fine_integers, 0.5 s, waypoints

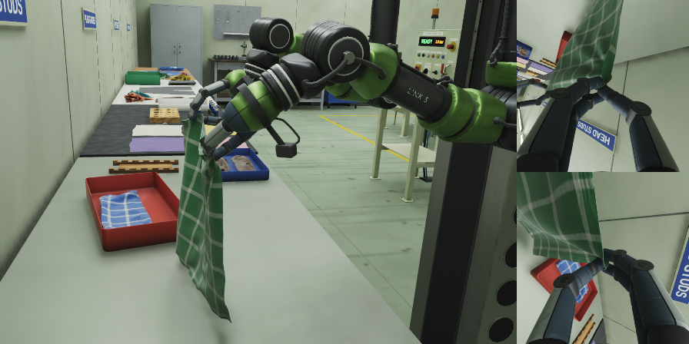R 526 -124 1149, 87 6 -50, 50 -1 87, 0, tips 0 -3 145, 12 6 147, -12 5 147. L 532 159 1149, 45 -62 -64, 74 66 -13, 0, tips 0 1 145, 12 -8 147, -12 -2 146. Base. Camera 618 836 1316, -22 -93 -29, -97 22 4
52611,-12412,114943,15717,16178,9765,0,0,-264,14538,1151,555,14709,-1151,471,14666,53192,15926,114919,8828,21669,-5817,0,0,65,14454,1151,-817,14718,-1151,-220,14566,0,0,0

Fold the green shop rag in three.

54171,-12306,116541,15372,15837,10096,0,0,2025,13086,1151,-1301,13680,-1152,-1304,13677,54690,16035,116530,8808,21294,-6037,20,0,-1944,13224,1151,1103,13781,-1152,1218,13793,2,-7,1
